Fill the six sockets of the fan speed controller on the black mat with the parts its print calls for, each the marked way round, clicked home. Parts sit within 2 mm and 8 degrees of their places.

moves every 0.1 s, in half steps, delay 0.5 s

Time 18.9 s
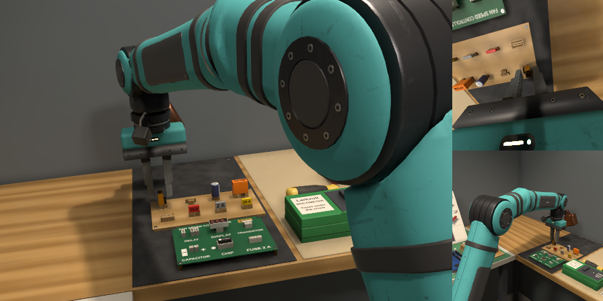C520 R461591448500600500402500482021

hold
hold
hold
R502486498
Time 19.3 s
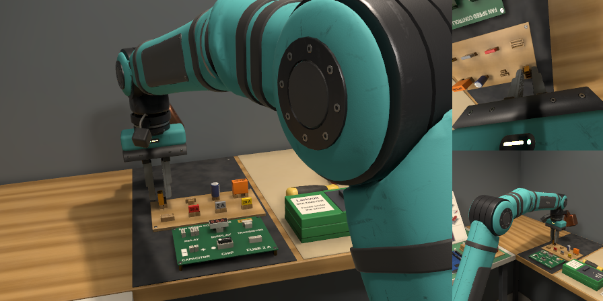C520 R461591448500600500402500481009

R504472496500504500500
R517460487500520500500
R535456476500540500500
R562468460500566500500
R583480447500584500500
R596492436500596500500
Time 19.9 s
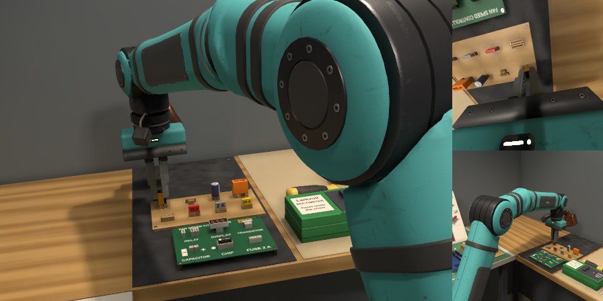C520 R461589448500600500402500481009

R600496433500600498500
R602496433500602498500
R600498435500602498500
R594496438500602498500
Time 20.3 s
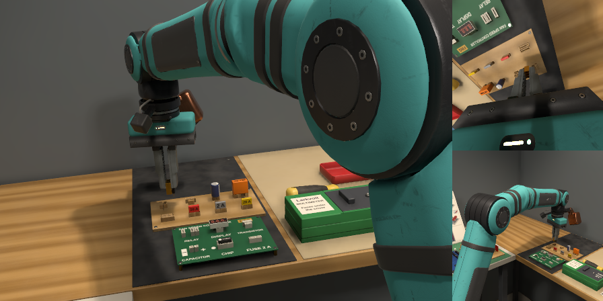C520 R470584442500600499401500515009

R584498442500600498500
R563506458500586498500
R538516473500568498500
R517516487500542498500
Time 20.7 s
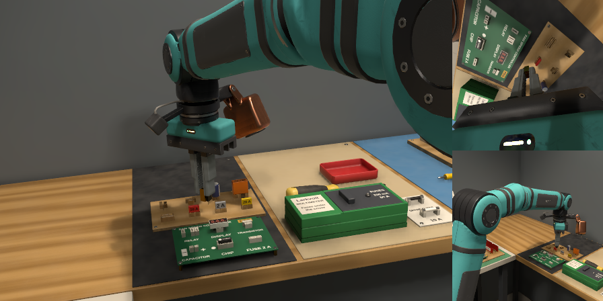C520 R487584431499600500427500569009

R506510494
R502502496500506500500
hold
hold
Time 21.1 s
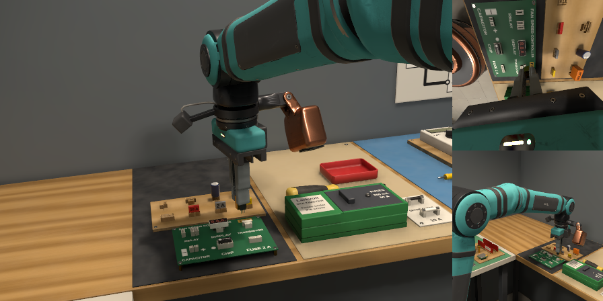C520 R500585424500600500473500596009

hold
R498500498
R498504498
R498508498
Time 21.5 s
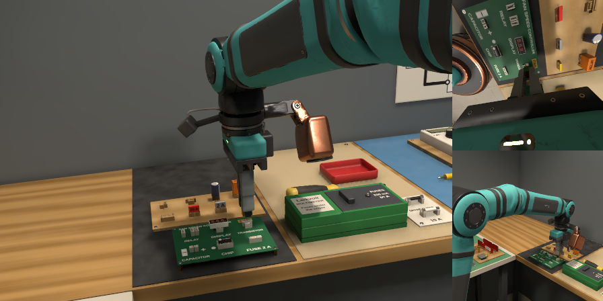C520 R500587423500600500482500598009

R500510498
R500516498
R500522498
R500528498
R500532498
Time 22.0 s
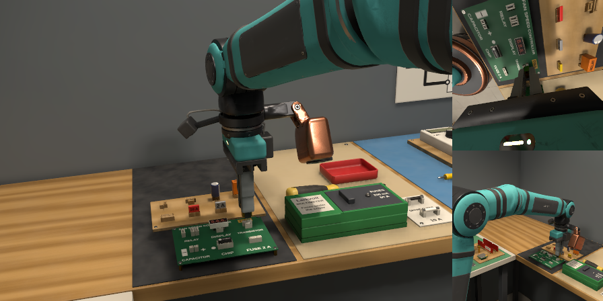C520 R500587423500600500482500598009

R500528498
R500526498498500500500
R500512498
R500498498
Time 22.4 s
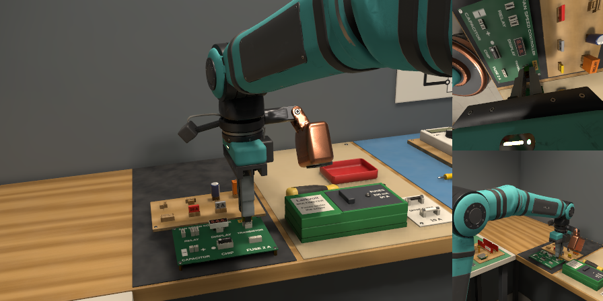C520 R500589423500600500482500598009

R500494498
hold
hold
hold
R500494498500500500511
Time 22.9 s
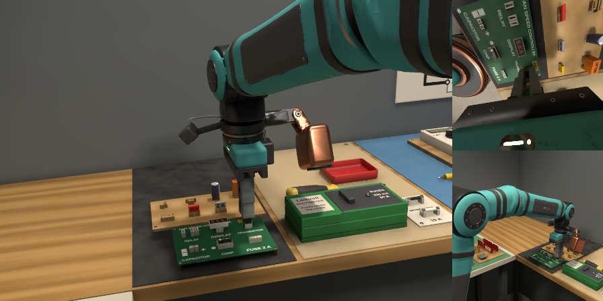C520 R500589423500600500482500598009

hold
hold
hold
hold
hold
